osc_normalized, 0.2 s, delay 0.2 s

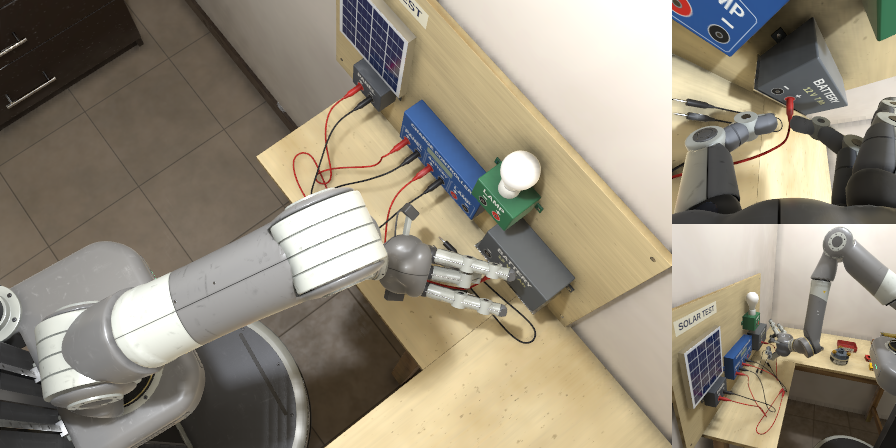R 632 -126 142, 81 -43 -41, 4 -65 76, 15, tips 0 -21 158, 30 122 160, 0 18 160, -30 121 160. Base. Camera 272 -275 1388, 15 26 -95, 85 -52 0

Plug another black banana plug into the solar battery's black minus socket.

[-0.062, 0.004, 0.062, 0.207, -0.005, -0.066, 0.71, 0.000, 0.005, -0.008, 0.000, 0.000, 0.000, 0.000, -0.008, 0.004, 0.000, 0.000, 0.000, 0.000, 0.000, 0.000]
